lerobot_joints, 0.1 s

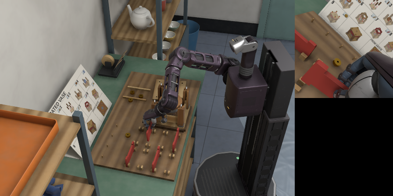R joints 117 -2 -115 86 84 -78 109, 533 81 109, 0 0 -100, 92 -38 0, 3, tips 13 31 104, 20 47 106, 5 48 105, -8 35 47, -18 35 42. Torso joints 545. Base. Camera 643 1374 1468, -6 -74 -67, -99 12 -4
{"j1.pos": 117.1, "j2.pos": -1.6, "j3.pos": -115.2, "j4.pos": 85.6, "j5.pos": 83.5, "j6.pos": -78.1, "j7.pos": 108.6, "grip.pos": 4, "thumb_x.pos": 12.6, "thumb_y.pos": 31.3, "thumb_z.pos": 104.5, "index_x.pos": 19.8, "index_y.pos": 46.9, "index_z.pos": 105.7, "middle_x.pos": 5.2, "middle_y.pos": 47.7, "middle_z.pos": 104.9, "ring_x.pos": -8.2, "ring_y.pos": 35.2, "ring_z.pos": 47.3, "little_x.pos": -18.3, "little_y.pos": 35.1, "little_z.pos": 42.5, "t1.pos": 545.4, "forward.pos": 0.0, "left.pos": 0.0, "turn_left.pos": 0.0}

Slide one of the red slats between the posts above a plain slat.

{"j1.pos": 123.6, "j2.pos": -1.6, "j3.pos": -114.0, "j4.pos": 82.2, "j5.pos": 90.5, "j6.pos": -79.4, "j7.pos": 102.4, "grip.pos": 0, "thumb_x.pos": 13.8, "thumb_y.pos": 43.9, "thumb_z.pos": 99.9, "index_x.pos": 18.2, "index_y.pos": 39.0, "index_z.pos": 102.8, "middle_x.pos": 4.9, "middle_y.pos": 42.5, "middle_z.pos": 102.6, "ring_x.pos": -8.4, "ring_y.pos": 34.4, "ring_z.pos": 48.1, "little_x.pos": -18.0, "little_y.pos": 35.2, "little_z.pos": 42.3, "t1.pos": 546.0, "forward.pos": -0.1, "left.pos": 0.0, "turn_left.pos": 0.0}
